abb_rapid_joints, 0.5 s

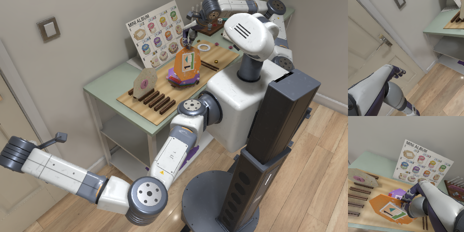R joints 112 43 -87 116 87 -82 78, 489 -87 249, -15 19 -97, 99 2 -15, 0, tips 15 42 123, 23 52 126, 7 52 125, -10 42 56, -22 42 51. L joints 84 124 -68 86 114 -77 -37, 229 703 223, 0 0 -100, -100 0 0, 96, tips 15 12 123, 21 -106 124, 4 -106 125, -13 -107 122, -28 -104 102. Torso joints 576. Base. Camera -374 631 925, 55 -41 -72, -58 -81 1
T_ROB_R: MoveAbsJ [111.5,42.7,-86.9,115.5,87.2,-81.6,78.4], vmax, fine, tool0;
T_ROB_R: g_MoveTo 0.0;
T_ROB_R: Set_thumb [15.3,42.4,123.3];
T_ROB_R: Set_index [23.5,52.1,125.5];
T_ROB_R: Set_middle [6.7,52.5,124.9];
T_ROB_R: Set_ring [-10.3,41.9,56.0];
T_ROB_R: Set_little [-22.1,42.0,51.0];
T_ROB_L: MoveAbsJ [84.1,124.5,-68.0,85.9,114.3,-77.4,-36.6], vmax, fine, tool0;
T_ROB_L: g_MoveTo 96.0;
T_ROB_L: Set_thumb [15.0,12.0,123.1];
T_ROB_L: Set_index [21.1,-105.7,124.2];
T_ROB_L: Set_middle [4.0,-106.2,125.3];
T_ROB_L: Set_ring [-12.6,-106.9,121.5];
T_ROB_L: Set_little [-28.2,-104.4,102.2];
Set_torso [576.1];
Set_base [0.0,0.0,0.0];

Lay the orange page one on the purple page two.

T_ROB_R: MoveAbsJ [107.3,45.4,-87.8,106.0,97.9,-81.8,83.2], vmax, fine, tool0;
T_ROB_R: Set_thumb [24.1,89.6,85.8];
T_ROB_R: Set_index [16.0,23.8,108.5];
T_ROB_R: Set_middle [3.5,27.8,107.5];
T_ROB_R: Set_ring [-10.5,42.1,55.8];
T_ROB_R: Set_little [-21.6,41.6,51.3];
T_ROB_L: MoveAbsJ [84.1,124.5,-68.0,86.0,114.2,-77.4,-36.6], vmax, fine, tool0;
